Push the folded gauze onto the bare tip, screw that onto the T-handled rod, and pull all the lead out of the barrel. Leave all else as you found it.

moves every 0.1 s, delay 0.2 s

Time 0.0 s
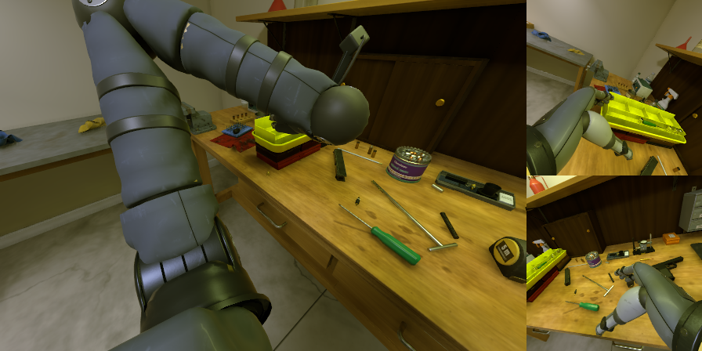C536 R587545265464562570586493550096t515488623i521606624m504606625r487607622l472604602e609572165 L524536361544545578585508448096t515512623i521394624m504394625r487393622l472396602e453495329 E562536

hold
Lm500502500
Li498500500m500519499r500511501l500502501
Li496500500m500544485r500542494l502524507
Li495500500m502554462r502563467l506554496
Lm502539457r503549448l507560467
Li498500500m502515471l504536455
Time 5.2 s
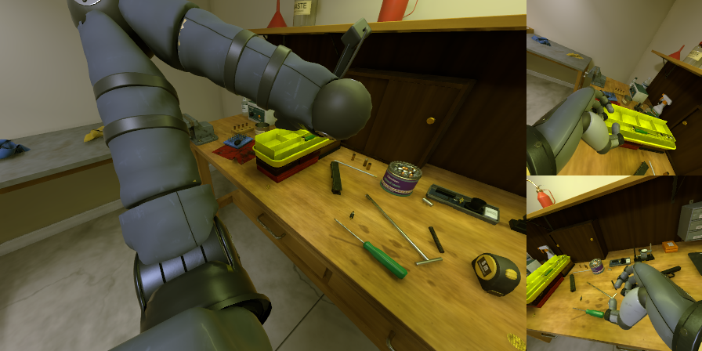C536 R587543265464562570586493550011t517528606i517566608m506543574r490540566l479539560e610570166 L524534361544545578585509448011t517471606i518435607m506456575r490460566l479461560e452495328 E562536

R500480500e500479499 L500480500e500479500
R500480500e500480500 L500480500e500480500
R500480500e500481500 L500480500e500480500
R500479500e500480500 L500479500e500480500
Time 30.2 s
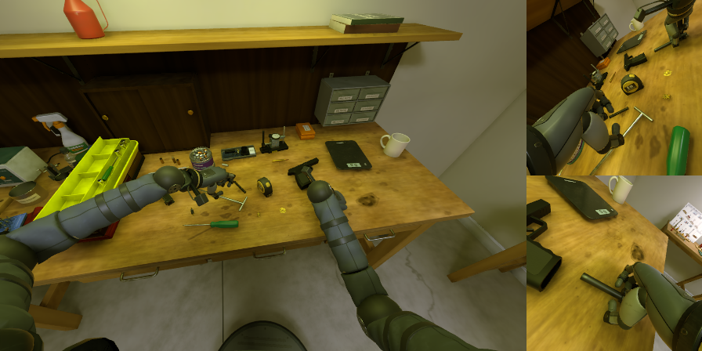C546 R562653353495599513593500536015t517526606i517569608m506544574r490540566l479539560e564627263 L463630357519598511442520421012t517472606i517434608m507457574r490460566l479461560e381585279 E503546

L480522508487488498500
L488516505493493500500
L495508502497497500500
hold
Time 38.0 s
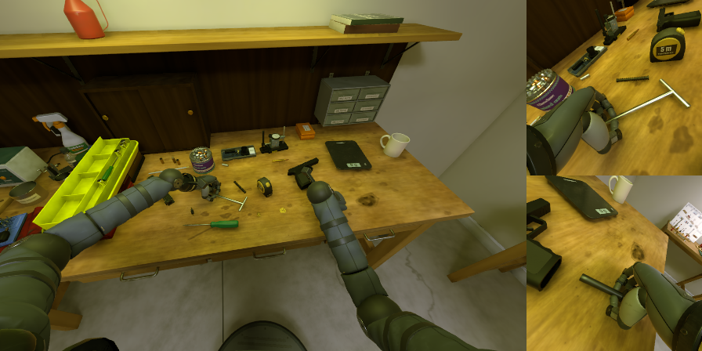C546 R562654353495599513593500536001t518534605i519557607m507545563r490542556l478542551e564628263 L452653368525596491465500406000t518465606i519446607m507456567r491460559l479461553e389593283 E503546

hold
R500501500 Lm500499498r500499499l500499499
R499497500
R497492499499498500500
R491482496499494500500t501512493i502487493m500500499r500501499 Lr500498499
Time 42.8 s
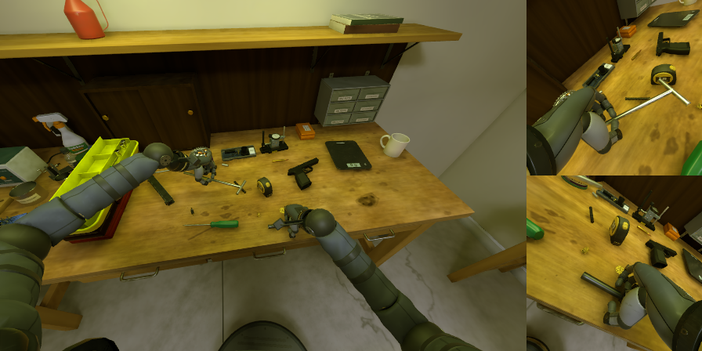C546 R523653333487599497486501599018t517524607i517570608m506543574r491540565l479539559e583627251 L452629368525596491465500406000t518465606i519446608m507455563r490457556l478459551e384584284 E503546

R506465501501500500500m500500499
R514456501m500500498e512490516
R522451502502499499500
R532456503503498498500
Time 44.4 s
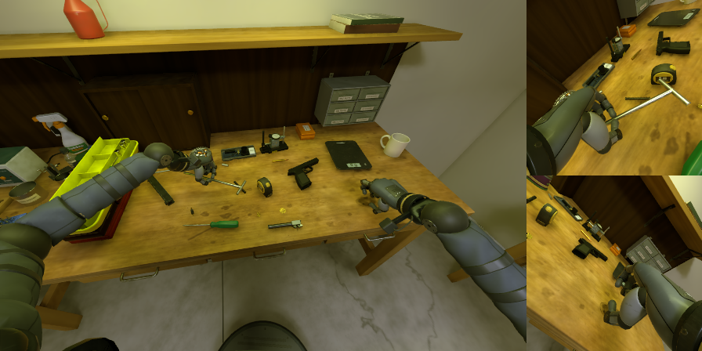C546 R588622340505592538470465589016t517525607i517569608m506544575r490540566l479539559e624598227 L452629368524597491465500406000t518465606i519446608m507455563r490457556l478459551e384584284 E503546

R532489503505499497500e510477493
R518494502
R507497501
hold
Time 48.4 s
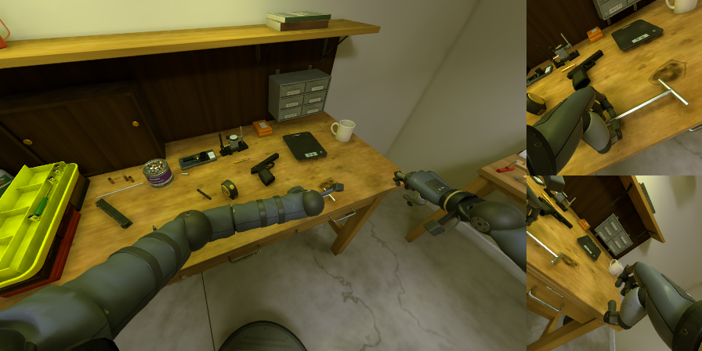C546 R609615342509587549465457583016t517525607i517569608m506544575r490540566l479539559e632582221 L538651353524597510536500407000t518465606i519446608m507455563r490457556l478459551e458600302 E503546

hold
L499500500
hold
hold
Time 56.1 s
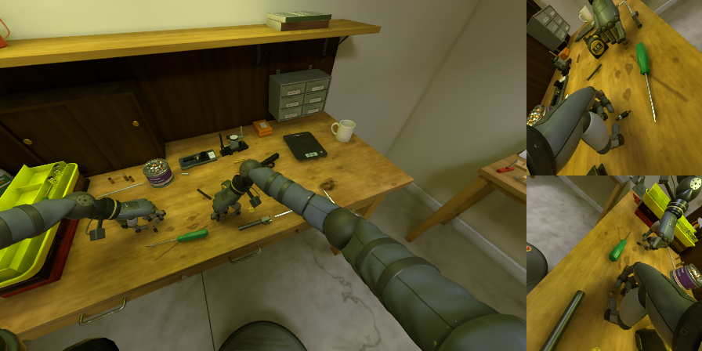C546 R467652340501600500406500466011t517528606i518566608m506543574r490540566l479539560e546596299 L402651333500600499420500440012t517472606i517434608m506456574r490460566l479461559e364560257 E503546

Re501498501 L500503500
hold
Ri499500501
hold
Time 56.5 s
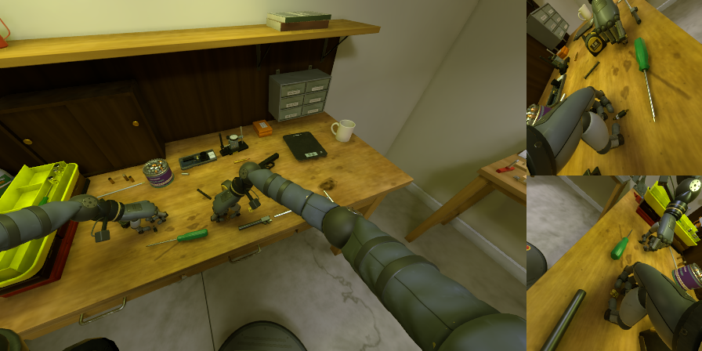C546 R467654341500600500406500467011t517528606i518566607m506543574r490540566l479539560e546595300 L402653333500600500420500440012t517472606i518434608m506456574r490460566l479461559e364561258 E503546

hold
Rt500505500i500495500
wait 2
Ri500496500 Li500501500
Rt500501500i500496501
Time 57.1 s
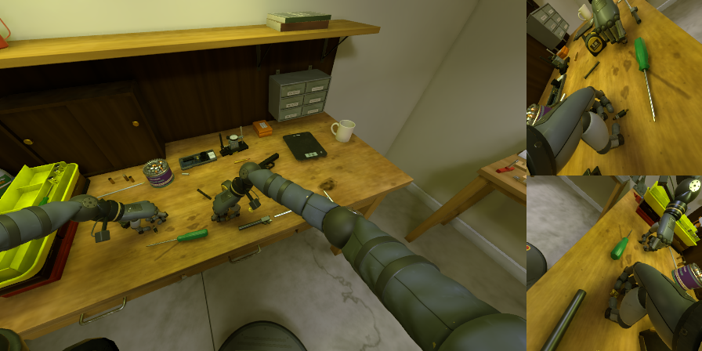C546 R467654341500600500406500467005t517532606i518562607m506543574r490540566l479539560e546595300 L402653333500600500420500440012t517472606i517434608m506456574r490460566l479461559e364561258 E503546

Rt500502500i500496501
Rt500503500i500495500
Rt500503500i501495500
Rt500500499i500498499l500500499
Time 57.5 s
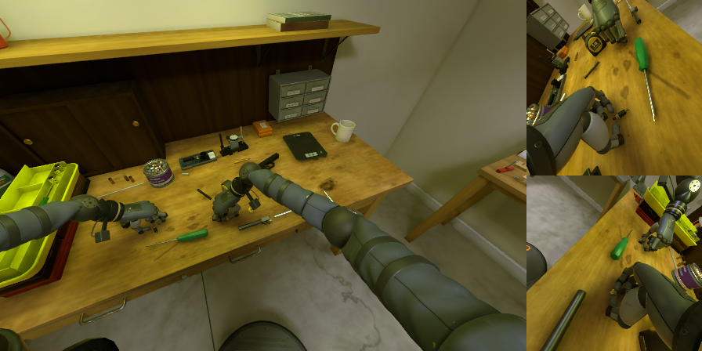C546 R467654341500600500406500467001t517534606i518558608m506543574r490540566l479539560e546595300 L402653333500600500420500440011t517472606i518435608m506456574r490460566l479461559e364561258 E503546

Rt501502498m500500497r500500497l500500497
Li499500501
Rt501504499i501497499m500500497r500500497l501500497 Li499499501
Rt500503499m500500497r500500497l501501498
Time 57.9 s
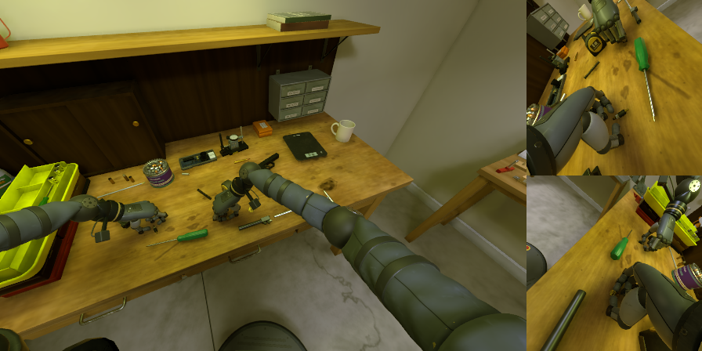C546 R467654341500600500406500467001t518534606i518557607m506543572r490540564l479539558e546595300 L402653333500600500420500440011t517472606i518435607m506456574r490460566l479461559e364561258 E503546

Rm500500497l500501498
Ri500497499m500500497r500501498l500501498
Lt500495500i500505500
Li501505500
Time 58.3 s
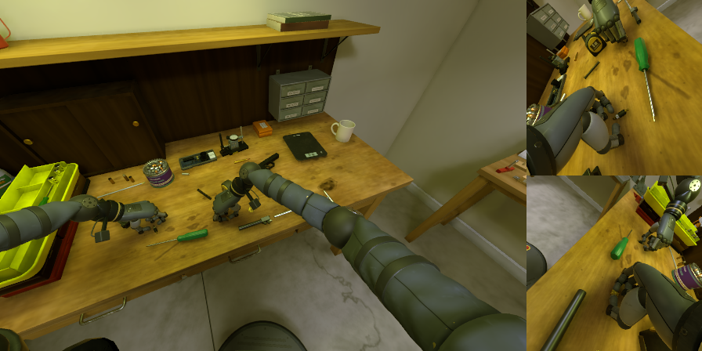C546 R467654341500600500406500467000t518535606i519557607m506543568r490540561l479540555e546595300 L402653333500600500420500440011t517472606i517435608m506456574r490460566l479461559e364561258 E503546

Rm500501499r499501499 Li501505500
Li501505500
Lt500499500i500505500
Lt500498500i500505500
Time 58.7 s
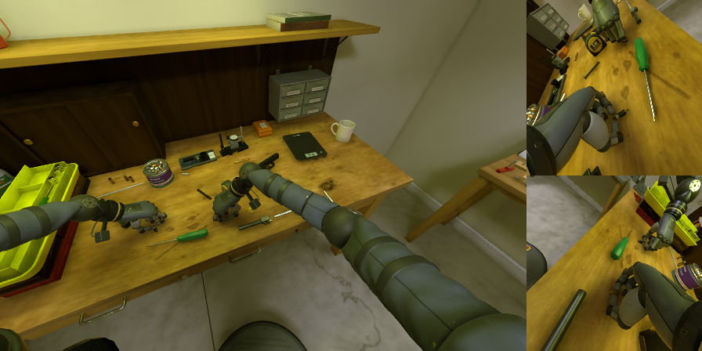C546 R467654341500600500406500467000t518535606i519557607m506544567r490541559l479540554e546595300 L402653333500600500420500440004t517467606i518440608m506456574r490460566l479461559e364561258 E503546

Lt500497500i500505500
Lt501496500i501505500
hold
Lt500499500i500501500
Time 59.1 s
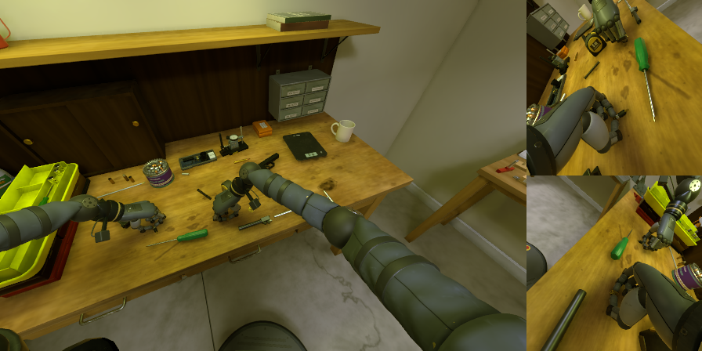C546 R467654341500600500406500467001t518535606i519557607m506544566r490541559l479541554e546595300 L402653333500600500420500440000t517465607i519446608m507456574r490460566l479461559e364561258 E503546

L500501500t500499499i500502499m500500499
Lt500497497i500504497m500500497r500500497l500500498
hold
L500501500t501496498i501504498m500500497r500500497l501500497
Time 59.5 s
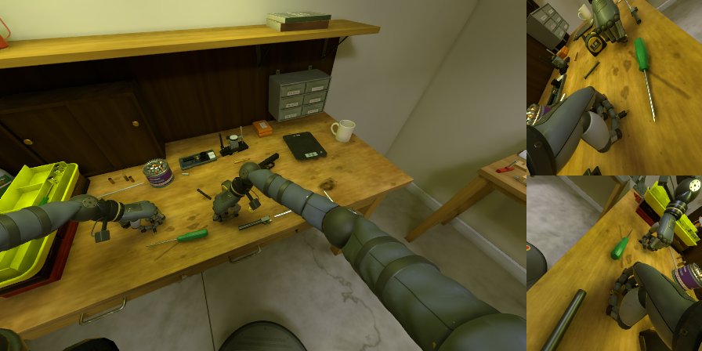C546 R467654341500600500406500467001t518535606i519557607m506544566r490541559l479541554e546595300 L402653333500600500420500440000t517464607i519448608m507456574r490460566l479461559e364561258 E503546

L500501500m500500497r500500497
L500502500m500500497l500500498
Lt500497499i500503499m500500497r500500497l500500498
L500501500m500500497
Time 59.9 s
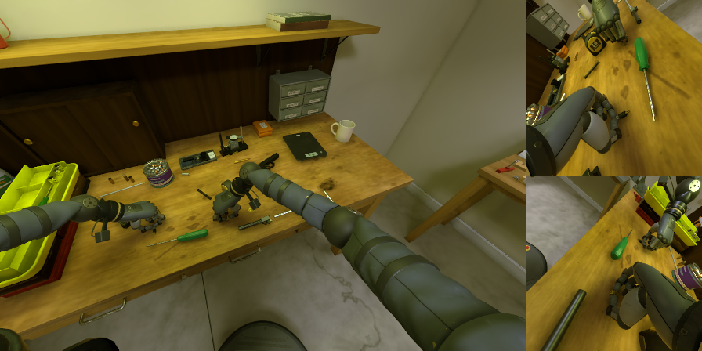C546 R467654341500600500406500467001t518535606i519557607m506544566r490541559l479541554e546595300 L402654333500600500420500440000t518463606i520449607m507456569r491460562l479461556e364561258 E503546

hold
Lt501496498m500499498r499499499l500499499
hold
hold
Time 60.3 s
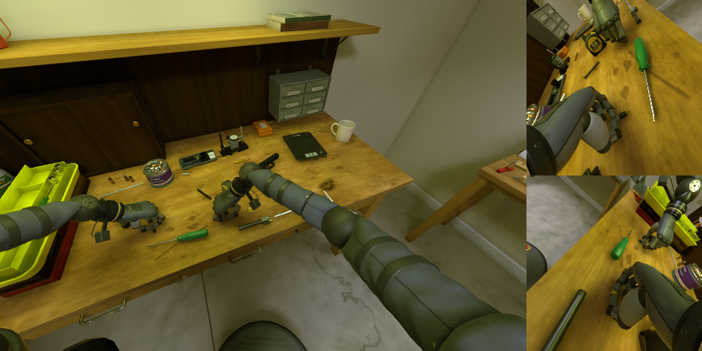C546 R467654341500600500406500467001t517535606i519557607m506544566r490541559l479541554e546595300 L402654333500600500420500440000t517463606i519449607m507456566r491460559l479461554e364561258 E503546

Lm500500498r500499498l500499498
Le500505497
hold
Le500508495
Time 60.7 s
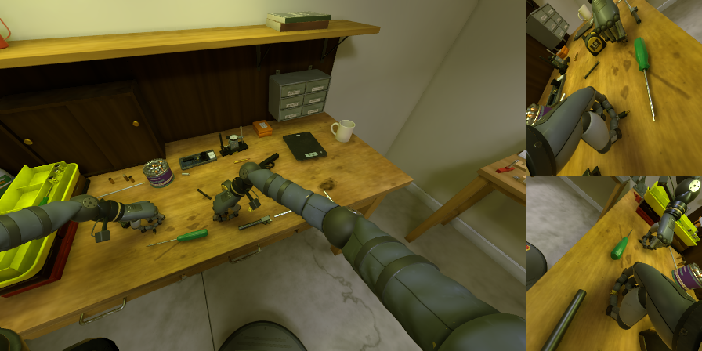C546 R467654341500600500406500467001t517535606i519557607m506544566r490541559l479541554e546595300 L402653333500600500420500440000t518463606i519449607m507455564r490459558l478459552e364562258 E503546

Lt500497499m500500501r500499500l500500501
Le500509495
hold
Le501511495
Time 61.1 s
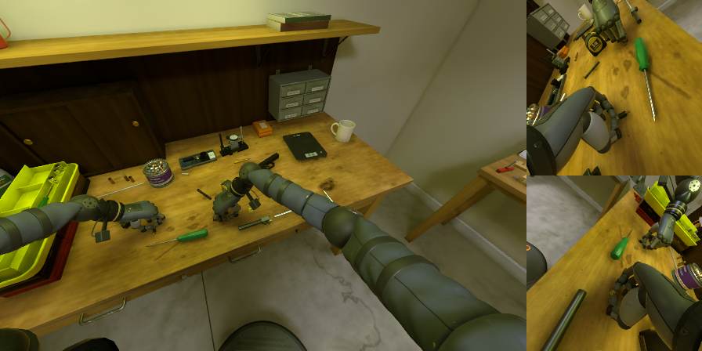C546 R467654341500600500406500467001t518535606i519557607m506544566r490541559l479541554e546595300 L402653333500600500420500440000t517463606i519449607m507455564r490458557l478459552e364565256 E503546

hold
Le501510495
Le501512494
Le501512494
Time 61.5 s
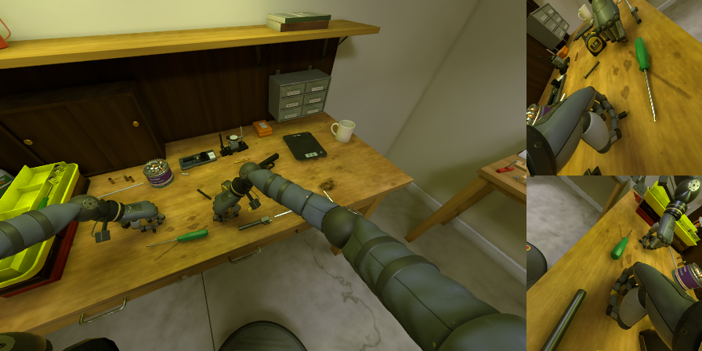C546 R467654341500600500406500467001t518535606i519556607m506544566r490541559l479541554e546595300 L402654334500600500420500440000t517463606i519449607m507455564r490458557l478459553e364569254 E503546

L501502500e502513494
Le503515495
Le503515493
Le504517493
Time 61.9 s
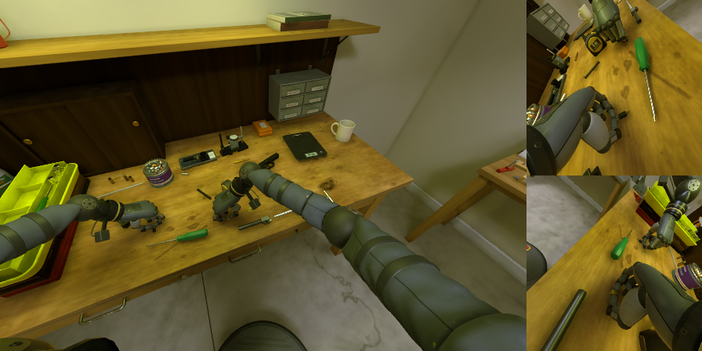C546 R467653341500600500406500467001t517535606i519556607m506544566r490541559l479541554e546595300 L402653334500600500420500440000t517463606i519449607m507455564r490458557l478459553e365572252 E503546

Le505520492
Le507522492
L501501500e508524492
R500497500 L501498500e506517494
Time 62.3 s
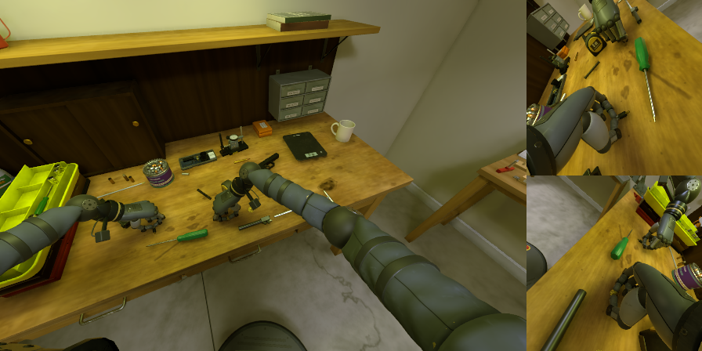C546 R467653341500600500406500467001t517535606i519556607m506544566r490541559l479540554e546595300 L402653334500600500420500440000t517463606i519449607m507455564r490458557l478459553e367581248 E503546

R500491500e505494504 L501492500e503507496
R502481501500502501500e514488508 L504481501502500499500e498495495
R505473502500506503500e523487509 L509472502506500498500i501504498m500500501r500500501
R509468502500515505500e536493505 L517466503514501496500
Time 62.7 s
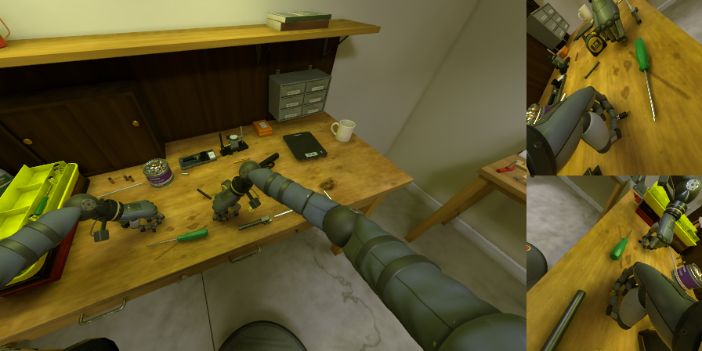C546 R467651341500600500406500467001t517535606i519556607m506544566r490541559l479540554e549592301 L402651333500600500420500440000t517463606i519449608m507455564r490458557l478459553e368585245 E503546

R514466503499523507500 L526462506522501493500
R518466505498529509500 L533461508528501491500
R519466506497532511500 L537462509532501490500
R519466506495533511500 L537463509534501489500
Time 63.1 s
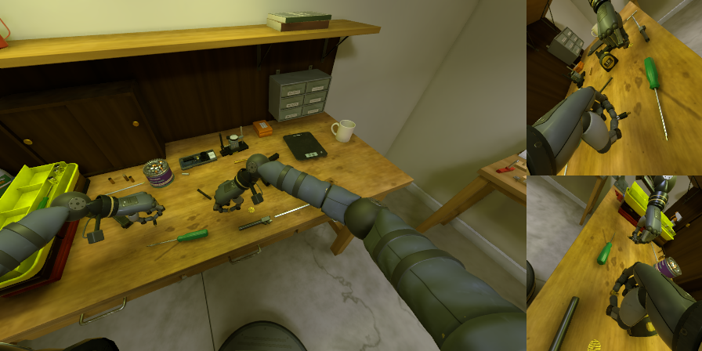C546 R471638342493600501401493492001t517535606i519556607m506544566r490541559l479540554e566591302 L410636336508597524421520443000t517463606i520449608m507455565r490458558l478459553e366581237 E503546

R519467506494533511500 L537463510534501489500
R519467506493533511500 L537463511534501489500
R520468506491533511500 L539463512534500490500
R520467507490533511500 L539463513534500490500
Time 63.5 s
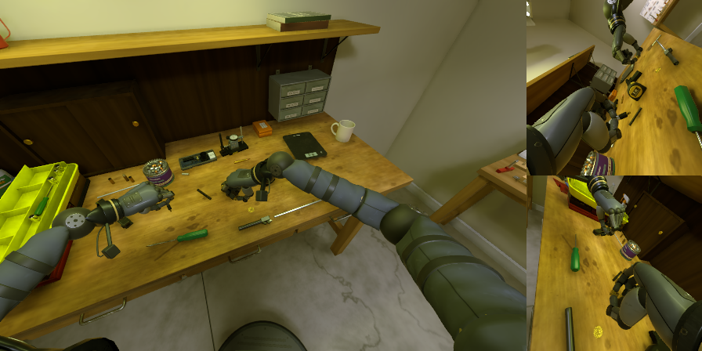C546 R479623345477597502411478540001t517535606i519556607m506544566r490541559l479540554e582592297 L427620342522573565426556463000t517463606i520449608m507455565r490458558l478459553e380604226 E503546

R519468507489532511500 L539464513534501490500
R519467507488532511500t501504498i500498500 L539465514534501490500
R519468507486531511500 L540465514534501490500e580534529
R519467507485531511500 L540466514534500490500e564520533
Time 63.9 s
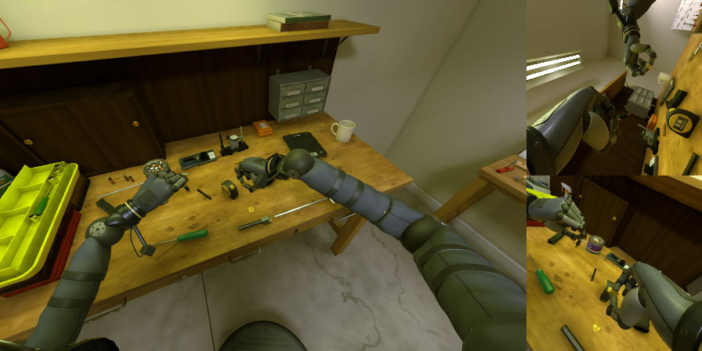C546 R486609348462593502444475579001t517535606i519556608m506544566r490541559l479540554e588595293 L443602348530529591436577497000t517463606i520449608m507455565r490458558l478459553e413629231 E503546

R518468506484530511500 L538467514532500490500e557510536
R512474505485526510500 L536474512526500492500t501496499i500504497e552504533
R505482505487521508500 L534482508520500495500e543500526
R494494503491514505500 L531492504511500497500e525500513
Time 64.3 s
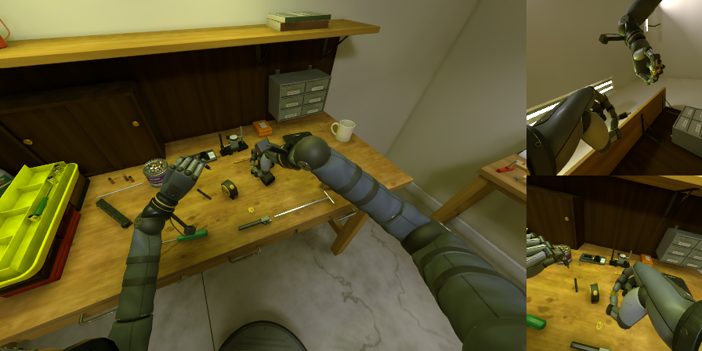C546 R493596350450586503482486597000t518536606i518557609m506544566r490541559l479540554e587595293 L457588353531485594446579530000t517463606i520449608m507455565r490458558l478459553e433634241 E503546

R485504502495507502500i500496498 L528500501504500499500e509500503
R482509501498502501500 L525505499501500500500e501500497
R485508500 L523506498e499500497
R492505500 L519505498e500500497
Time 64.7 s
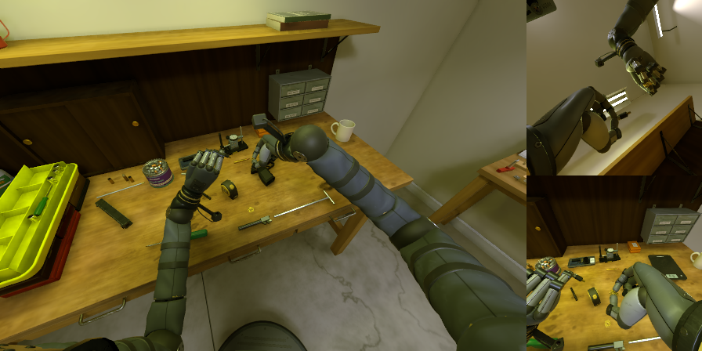C546 R491593352443582504505499600000t518536606i518557608m506544566r490541559l479540554e580596296 L472583355530466589451574545000t517463606i519449608m507455565r490458558l478459553e445634247 E503546

L514504499e502500498
L508502500
hold
hold
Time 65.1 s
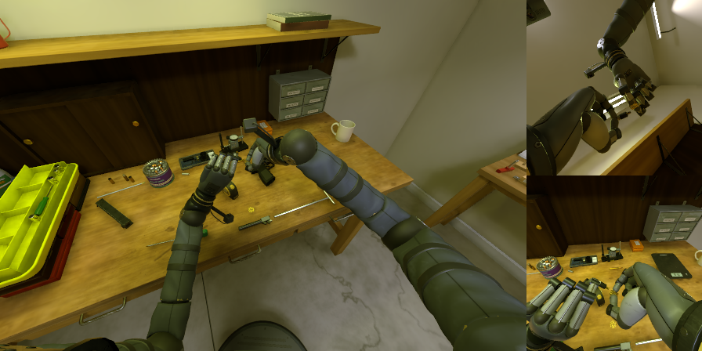C546 R488595352443582504505499600000t518536606i518556608m506544566r490541559l479540554e578596296 L480585354530466589451574545000t517463606i519449608m507455565r490458558l478459553e446634247 E503546

hold
hold
hold
hold
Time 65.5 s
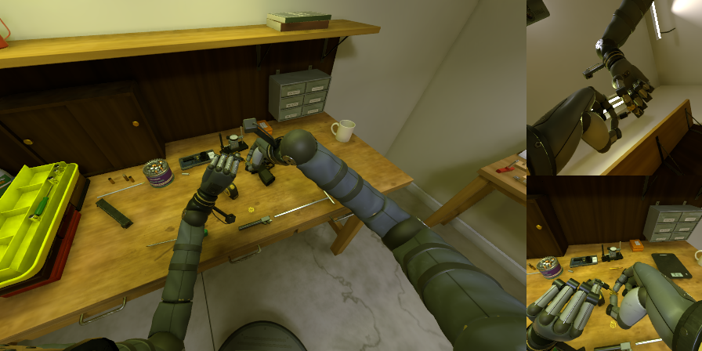C546 R488595352443582504505499600000t518536606i518556608m506544566r490541559l479540554e578596296 L480585354530466589451574545000t517463606i519449608m507455565r490458558l478459553e446634247 E503546

hold
R503502500
R506505499
R509511494499500498500
R510516489499501495500
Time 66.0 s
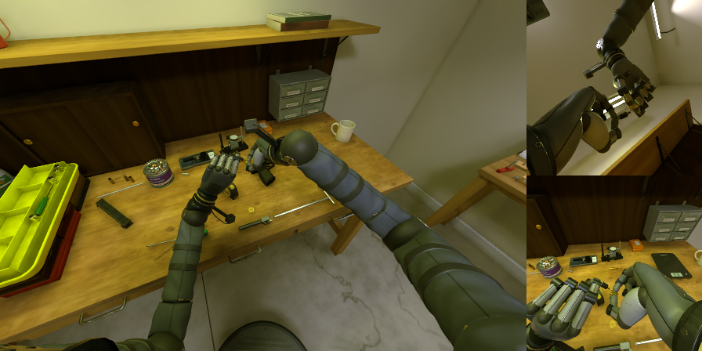C546 R489596352443582504505499600000t518536606i518556608m506544566r490541559l479540554e580597295 L480585354530466589451574545000t517463606i519449608m507455565r490458558l478459553e446634247 E503546

R507522482500501492500
R502526475499500490500e503505495
R497528473499500489500e499505497
R495527476499500489500
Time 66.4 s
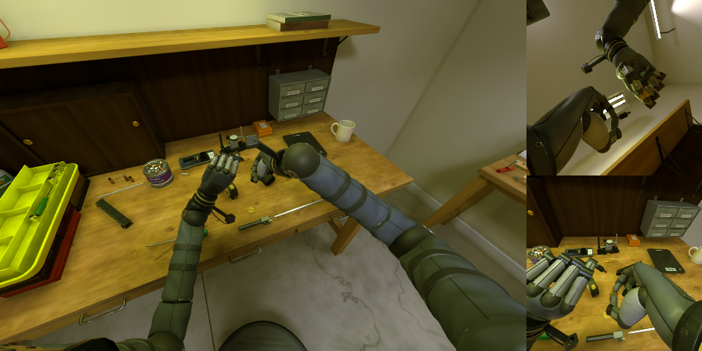C546 R492605344452587503506500600000t518536606i518556608m506544566r490541559l479540554e582599292 L480585354530466589451574545000t517463606i519449608m507455565r490458558l478459553e446634247 E503546

R491524483499500492500
R489520490499500495500t500503500i501496498
R490515495
R493509499
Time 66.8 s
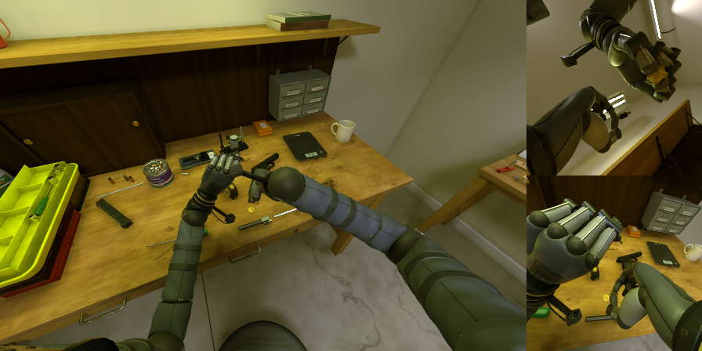C546 R489615337462593502506500600000t518535606i518556608m506544566r490541559l479540554e578602291 L480585354530466589451574545000t517463606i519449608m507455565r490458558l478459553e446634247 E503546

R497504500
hold
hold
hold
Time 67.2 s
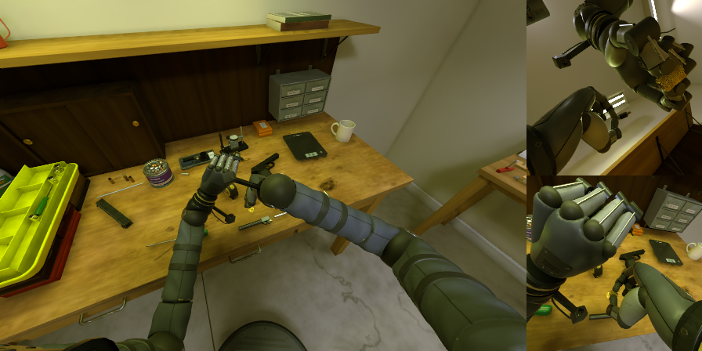C546 R488618336463593502506501600000t518535607i519556608m506544566r490541559l479540554e577603291 L480585354530466589451574545000t517463606i519449608m507455565r490458558l478459553e446634247 E503546

R506500500
R513500500
R522502500502497499500
R528504502503491498500
R527509506506482497500e540490488
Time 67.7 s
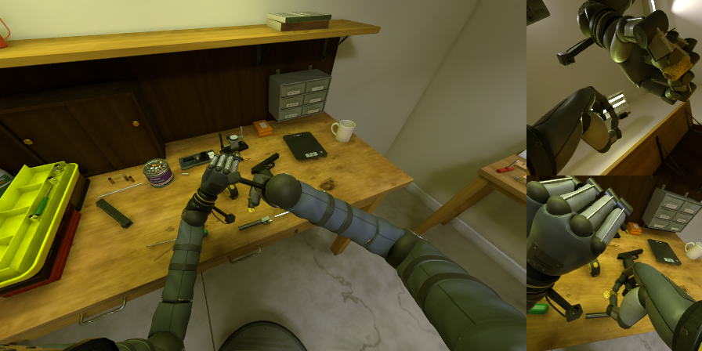C546 R493618337463593502505499600000t518535607i519556608m506544566r490541559l479540554e582603289 L480585354530466589451574545000t517463606i519449608m507455565r490458558l478459553e447634247 E503546

R522514510509474495500e539485489
R516518513511468494500e534482492
R513520515511464493500
R512520516510462493500
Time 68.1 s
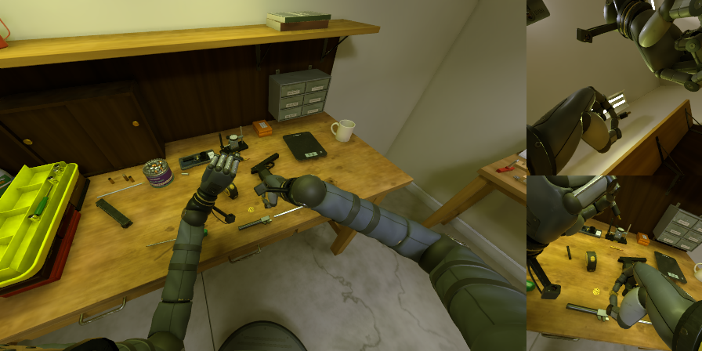C546 R502624340470595501470489595000t518535607i519556608m506544566r490541559l479540554e597598285 L480585354530466589451574545000t517463606i519449608m507455565r490458558l478459553e446634247 E503546

R512519516509462494500
R512517516508465494500e506473512
R512514515508467494500
R511512515507467494500
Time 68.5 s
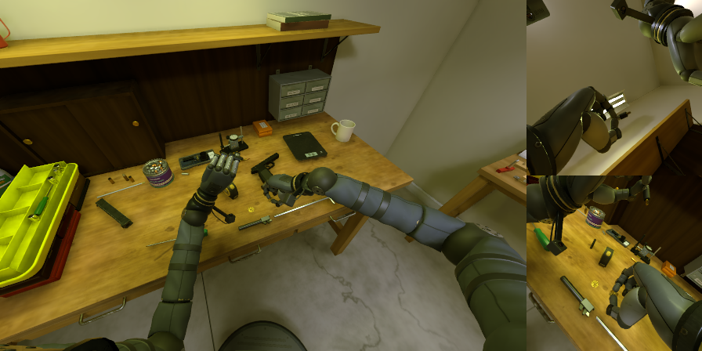C546 R507631346478598500428484568000t518535607i519556608m506544566r490541559l479540554e603590286 L480585354530466589451574545000t517463606i519449608m507455565r490458558l478459553e446634247 E503546

R510510514505466494500
R510510514504464494500
R511512515504462494500
R511517515504461494500
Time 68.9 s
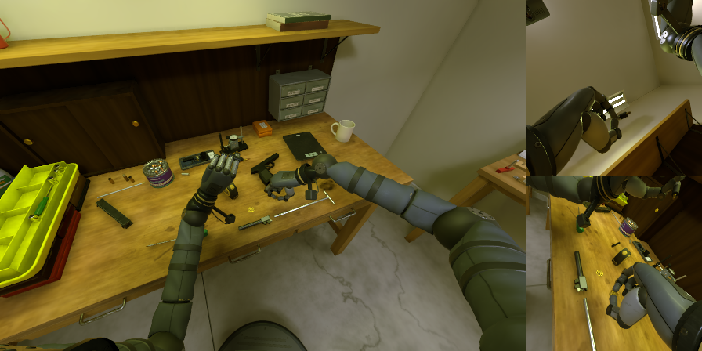C546 R513637353488599500402489518000t518535607i519556608m506544566r490541559l479540554e596585294 L480585354530466589451574545000t517463606i519449608m507455565r490458558l478459553e446634247 E503546

R510524515503463494500
R509528513502467494500
R507526510501476495500
R505522506501484496500
